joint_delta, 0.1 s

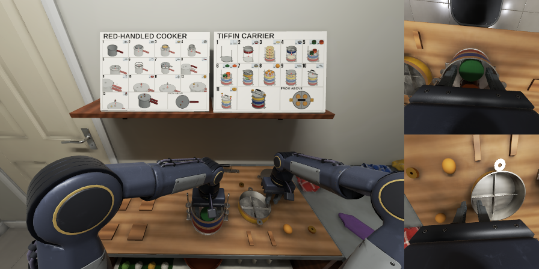R joints 9 21 2 97 -24 61 8, 456 -302 82, 0 0 -100, 5 100 0, 24. L joints -45 34 -7 98 -13 62 45, 387 -22 104, 0 0 -100, 2 100 0, 66. Torso joints 435. Base. Head 0 31. Camera 63 -1 653, 86 0 -51, 0 -100 0

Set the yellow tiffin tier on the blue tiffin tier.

R511504516504487496512500 L497490501490501520499506 B500500500 E499501
